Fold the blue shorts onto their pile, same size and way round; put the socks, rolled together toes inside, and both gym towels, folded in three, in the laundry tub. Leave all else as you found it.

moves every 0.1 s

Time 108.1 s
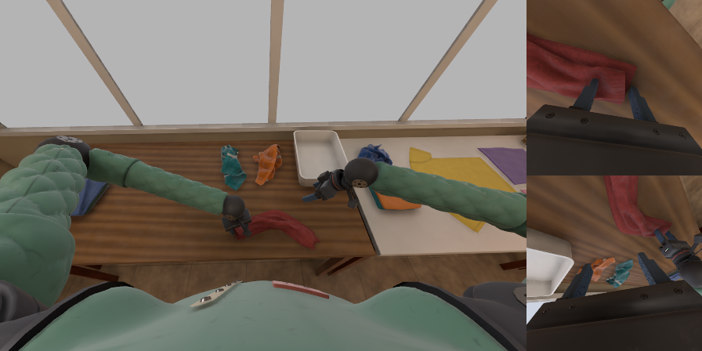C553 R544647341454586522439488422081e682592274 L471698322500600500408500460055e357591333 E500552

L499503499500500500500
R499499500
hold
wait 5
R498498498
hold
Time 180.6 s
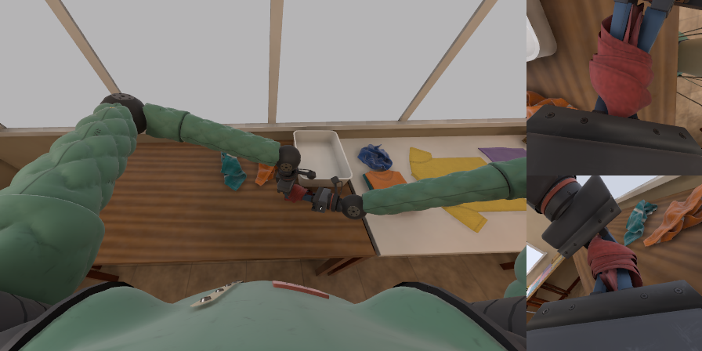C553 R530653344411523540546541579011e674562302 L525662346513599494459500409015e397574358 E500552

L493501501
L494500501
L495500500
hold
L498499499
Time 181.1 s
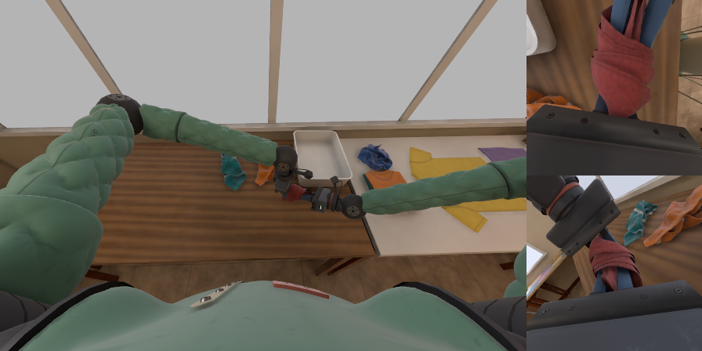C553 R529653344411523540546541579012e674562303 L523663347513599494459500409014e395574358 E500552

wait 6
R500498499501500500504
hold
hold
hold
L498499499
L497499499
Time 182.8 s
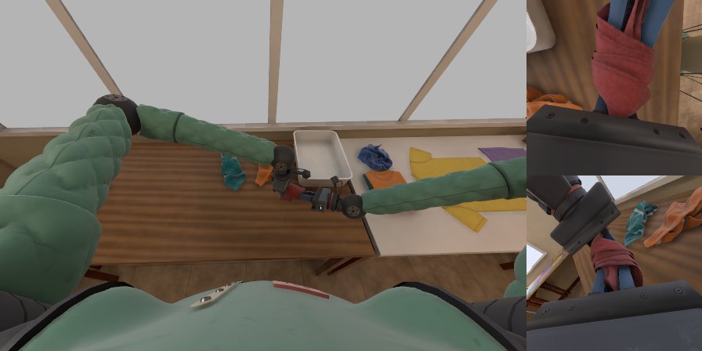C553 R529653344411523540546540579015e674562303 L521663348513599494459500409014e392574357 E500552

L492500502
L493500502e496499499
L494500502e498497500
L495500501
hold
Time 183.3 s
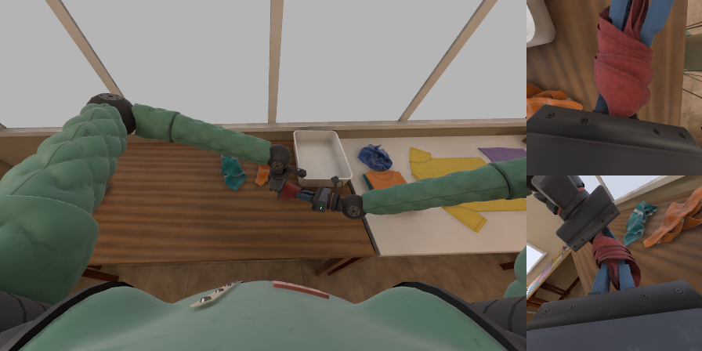C553 R530653344411523540546540579016e674562302 L518664350513599494459500409014e390573356 E500552

hold
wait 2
L497499500
L494500501
L492501502
R498499499 L491501502
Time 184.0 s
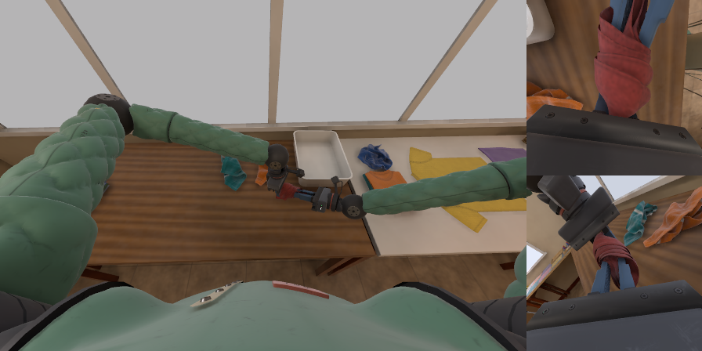C553 R530653344411523540546540579016e674562302 L516665350513599494459500409014e388573356 E500552

L490501503
L490501503
L491501503
L491501503
L490501503
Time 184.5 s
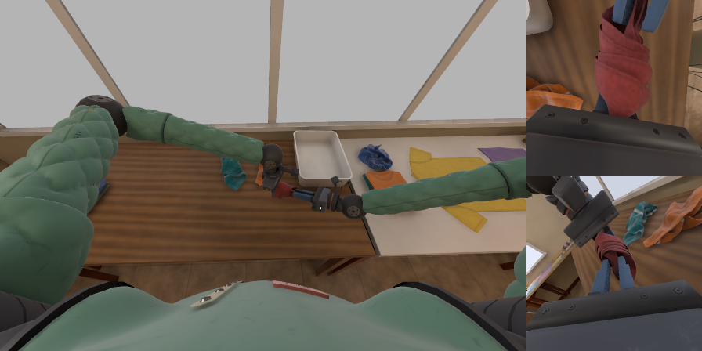C553 R530653344411523540546540579016e674562303 L511666352513599494459500409014e384573354 E500552

L490500503
L491500503
L491501503
L490501503
L490501503
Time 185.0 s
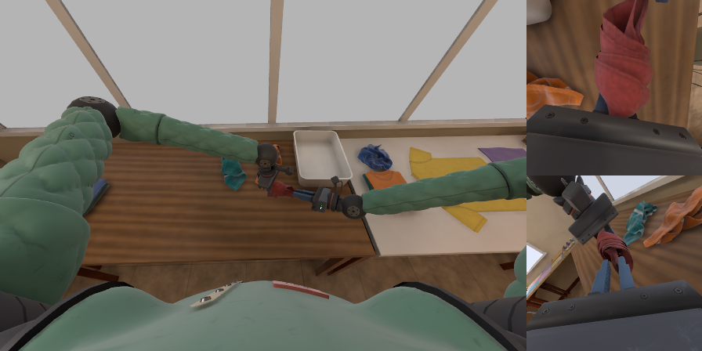C553 R530653344411523540546540579016e674562303 L506667354513599494459500409014e380573352 E500552

L490501503
L491501502
L492500502
L495500501
L497499500
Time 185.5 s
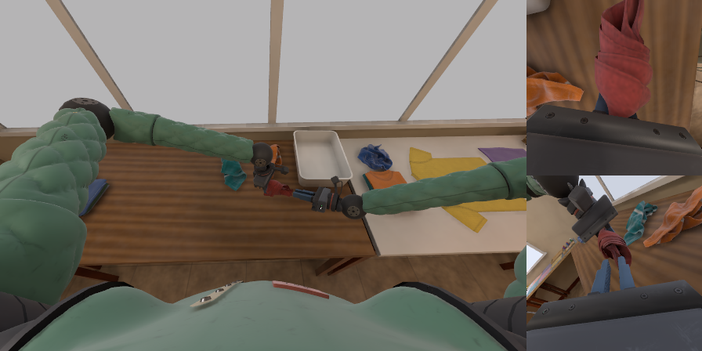C553 R530653344411523540546540579016e675562302 L503668356513599494459500409014e377573350 E500552

hold
hold
L499499499
hold
hold
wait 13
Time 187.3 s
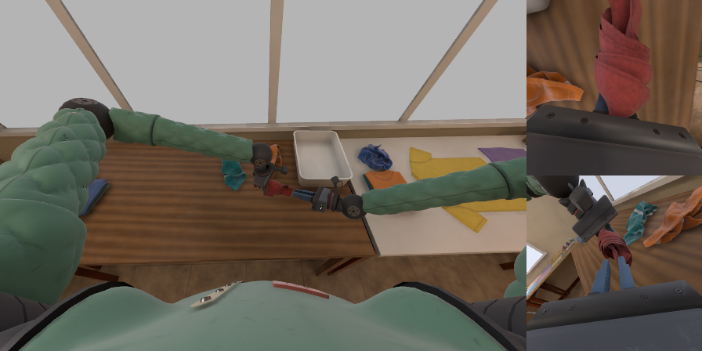C553 R530653344411523540546540579016e674562302 L503668356513599494459500409014e376573350 E500552

L499492502501503502500
L499485506502507503500
L502479513503510505500e516479511
L504478518504512506500e521477513
L506478523504513506500e523477513
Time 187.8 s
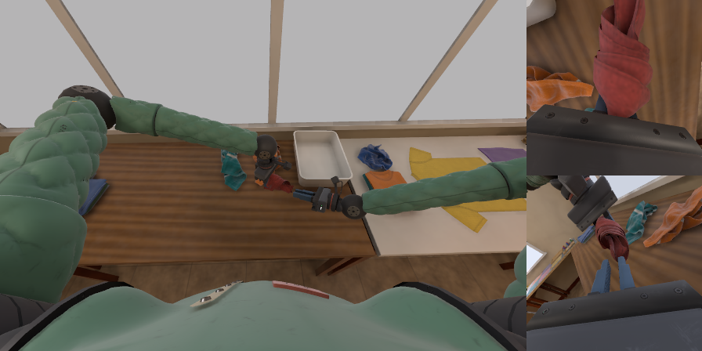C553 R530653344411523540546540579016e675562302 L504661362506600497447500415014e382565354 E500552

L507483526503512505500
L511486525502513503500
L513490524502514502500
L517492522501513500500
L520493522500512500500
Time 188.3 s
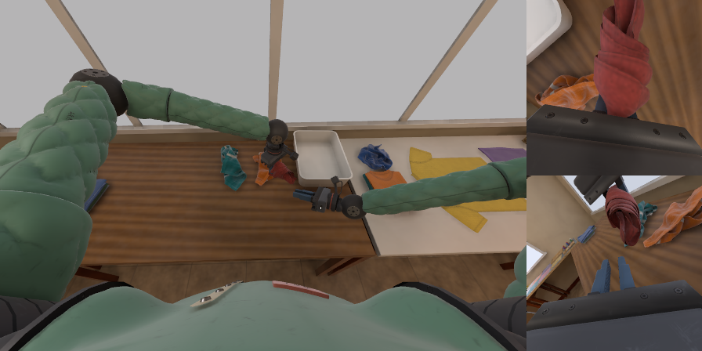C553 R530653344411523540546540579016e674562302 L510655375500600500429500430014e391558359 E500552

L522494521500511500500
L523494521501510500500
L523495521501509499500e529501508
L523495521500509499500
L523495521500509500500
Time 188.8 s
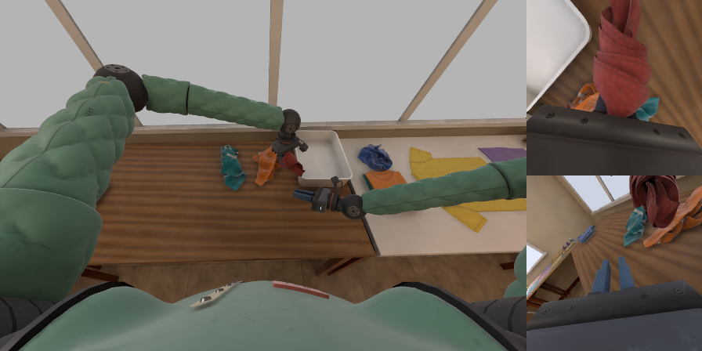C553 R529653344411523540546540579016e674562302 L522653387500600500417500444014e404558362 E500552

L523496520501510500500
L523496520501510500500
L523496520500510499500
L524497519500511499500e534505505
L524498520501511500500
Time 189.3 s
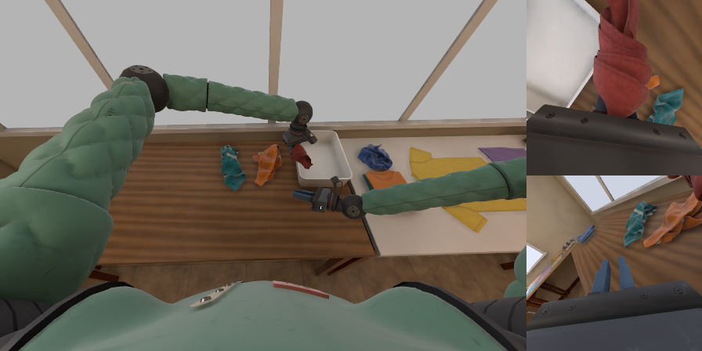C553 R529653344411523540546540579016e674562302 L535652398500600499408500460014e418559365 E500552

L524499520501510500500
L524501520500510500500
L524504519500510499500
L523506518501510499500
L522508518501510500500
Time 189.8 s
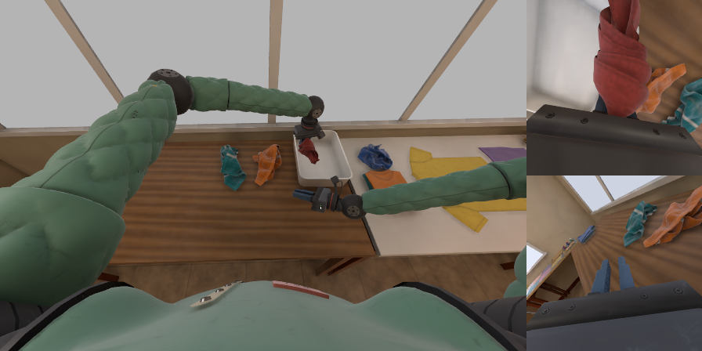C553 R529653344411523540546540579016e674562302 L548654409500600500403500477014e433562366 E500552

L523509517501510500500e541514498
L523511517501510500500e540515496
L521512515501510499500e539517496
L516511511500508499500
L511506507500506500500
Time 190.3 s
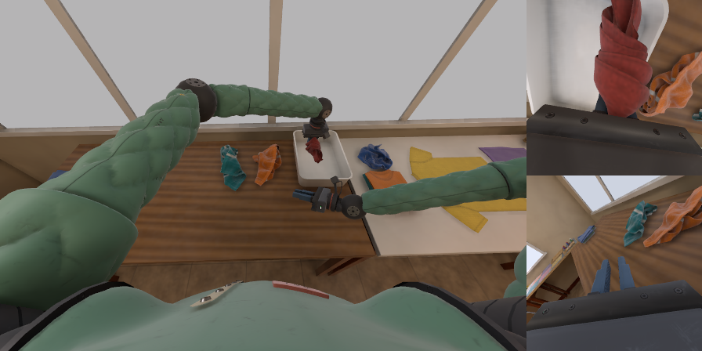C553 R529653344411523540546541579016e673562302 L559660418500600500400500494013e449568365 E500552

L504502503
hold
hold
hold
hold
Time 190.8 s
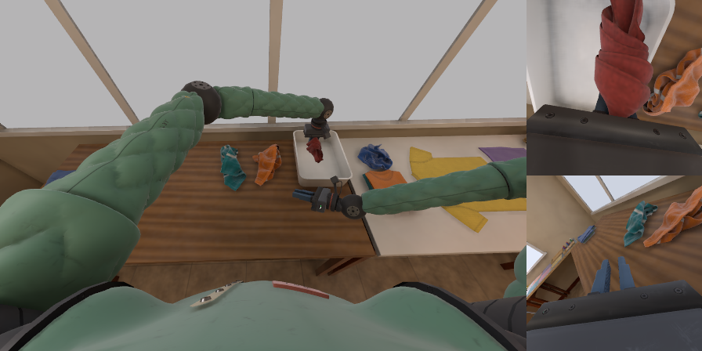C553 R529653344411523540546540579016e674562302 L560661419500600500400500497013e451569365 E500552

hold
hold
L500498499
hold
L499497498
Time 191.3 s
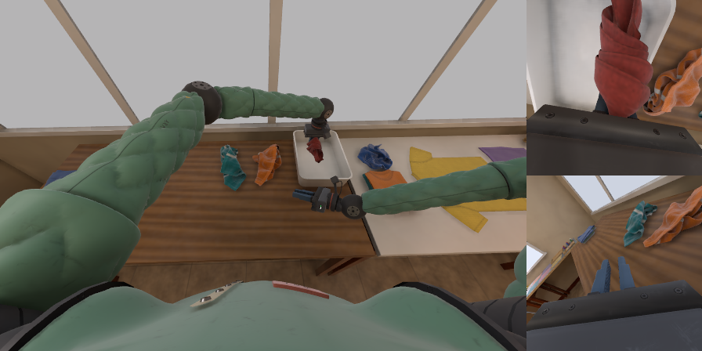C553 R529653344411523540546540579016e673562302 L561661419500600500400500497013e451569365 E500552

hold
hold
hold
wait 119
L498502498
L498507497
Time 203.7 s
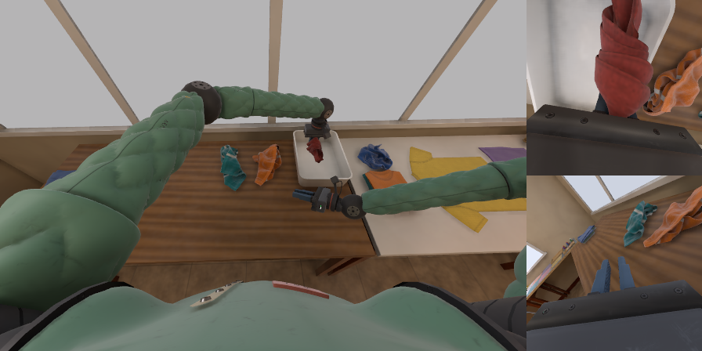C553 R529653344411523540546540579016e673562302 L561662419500600500400500497013e451569365 E500552

L497512496
L497514495
L496515495
L496515494
L497515494e509513496
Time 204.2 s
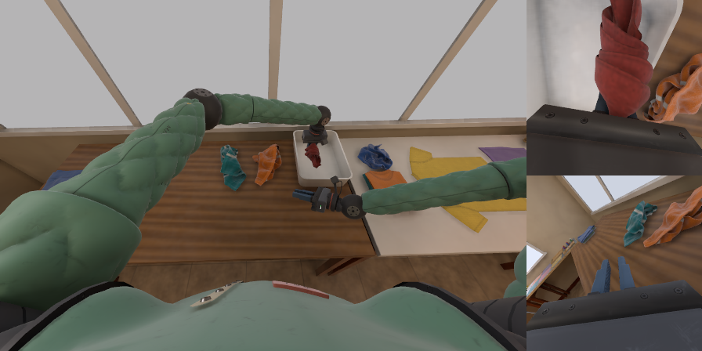C553 R529653344411523540546540579016e673562302 L559670417500600500400500497013e451574364 E500552

L497516495e511512496
L497516496
L497516495
L497515495
L497516496
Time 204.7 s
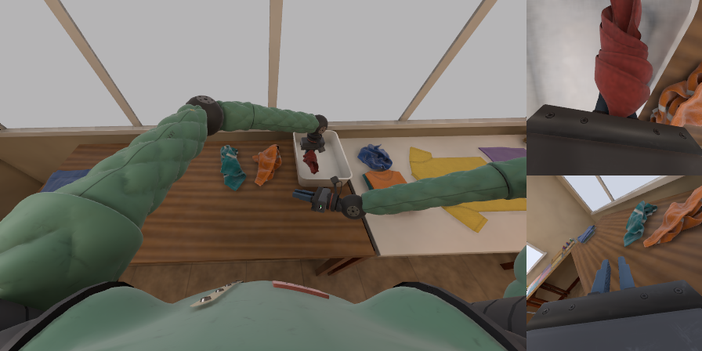C553 R529653344411523540546540579016e673562302 L558679415500600500400500497013e451579363 E500552

L498516497
L498516497
L498516497
L498516496
L499513494e511512495
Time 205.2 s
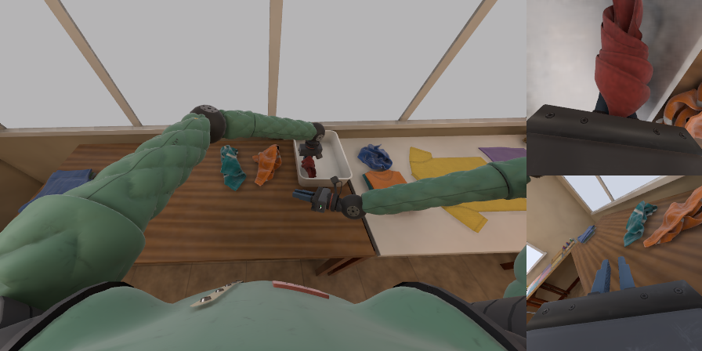C553 R529653344411523540546540579016e673562302 L558689414500600500400500497013e452585361 E500552

L499510491e510509496
L500505486
L499502482
L499501481
L499500482
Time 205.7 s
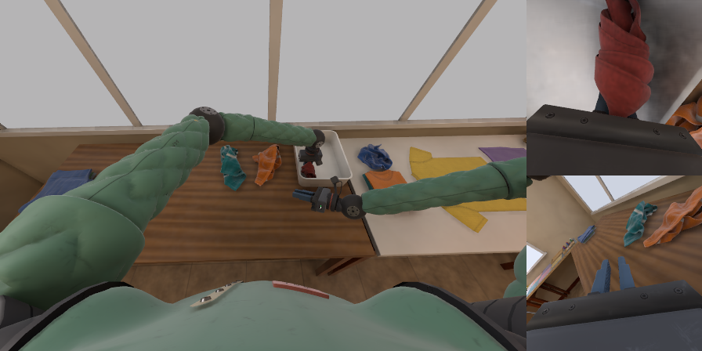C553 R529653344411523540546540579016e673562302 L558693407500600500400500497013e451586361 E500552

L499500485
L499500489
hold
hold
hold
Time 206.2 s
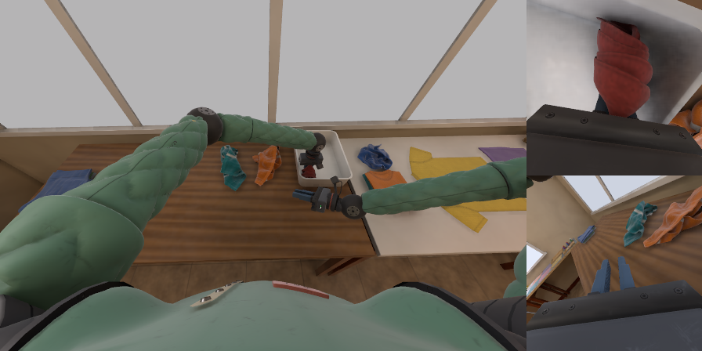C553 R529653344411523540546540579016e673562302 L558693403500600500400500497013e449586361 E500552

hold
L499498498
hold
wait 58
L500499499500500500510
L500500499500500500509
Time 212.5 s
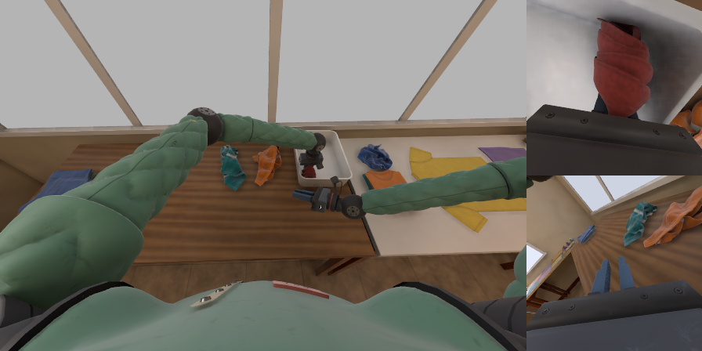C553 R529653344411523540546540579016e673562302 L558694403500600500400500497023e449586361 E500552

hold
L499500499501500499508
L499500499
L499500499500500500500
hold
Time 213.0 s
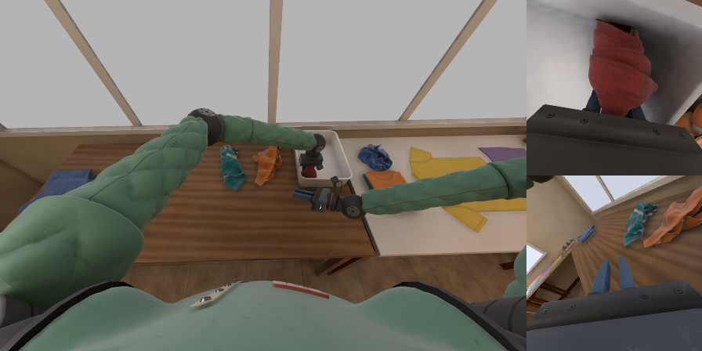C553 R529653344411523540546540579016e674562302 L558694403500600500400500497032e450587361 E500552

L500498499500500500508
hold
L499498499500500500508
L499498499
L500498499500500500508
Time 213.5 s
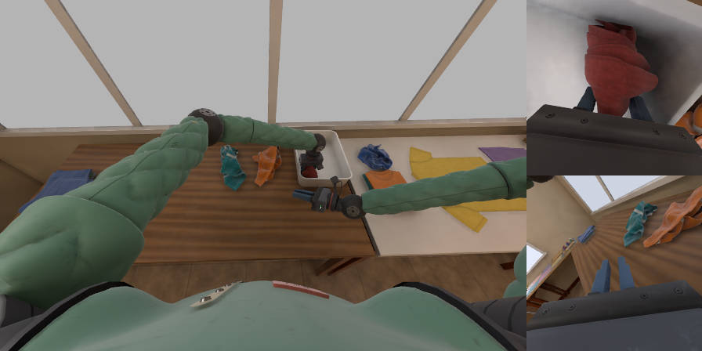C553 R529653344411523540546540579016e673562302 L559694403500600500400500497055e450587361 E500552

L500498500
L500498502
L500497509e513503497
L500497515e516503497
L500495518
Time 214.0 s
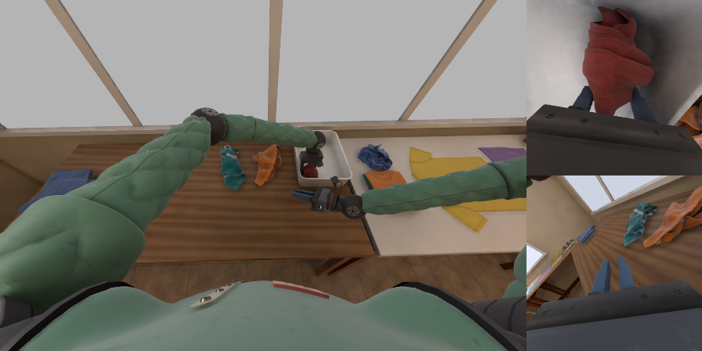C553 R529653344411523540546540579016e673562302 L559694408500600500400500496056e452586361 E500552

L499494517500501500503
L499489514
L499484511501500500500
L499480508501500500497
L498479505
